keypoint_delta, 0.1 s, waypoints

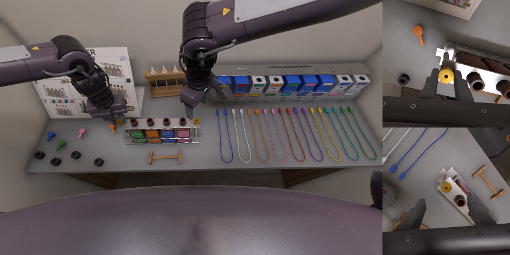R 20 463 330, 0 100 0, -60 0 -80, 70. L -271 539 323, 0 100 0, 98 0 20, 25. Base. Camera 677, 0 88 48, 100 0 0

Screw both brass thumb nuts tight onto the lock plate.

R500523501441500488559500513 L500501501492500498506500502 B500499500
